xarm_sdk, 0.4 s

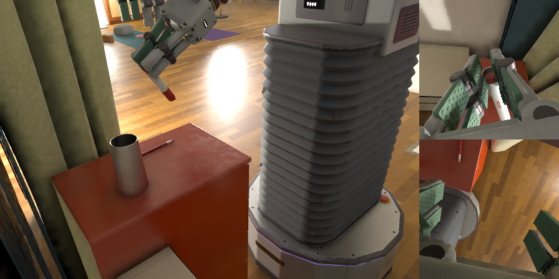R 528 -254 293, 0 0 -100, 0 -100 0, 112. L 645 -16 266, 81 -5 -59, 18 -93 33, 16. Camera 911 516 430, -52 -69 -50, -78 62 -5
right.set_servo_cartesian([527.7, -254.3, 292.7, -179.9, 0.1, 0.0])
right.set_gripper_position(849)
left.set_servo_cartesian([644.8, -15.5, 265.9, 151.0, -47.8, 33.2])
left.set_gripper_position(118)

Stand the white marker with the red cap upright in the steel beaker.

right.set_servo_cartesian([527.8, -254.2, 292.8, -180.0, 0.1, 0.0])
left.set_servo_cartesian([678.9, -22.2, 269.4, 144.7, -61.9, 27.8])
left.set_gripper_position(0)
